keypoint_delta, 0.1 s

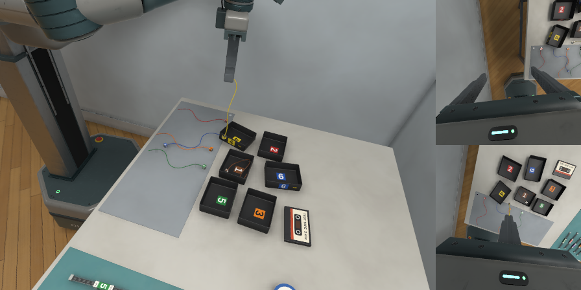R 53 336 617, -2 100 0, -7 0 -100, 0. L 84 313 960, 0 100 0, -19 0 -98, 128. Camera 1397, 5 69 73, 100 -7 0

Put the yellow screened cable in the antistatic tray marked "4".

R542502539507500499501500500 L500500500500500500500500500
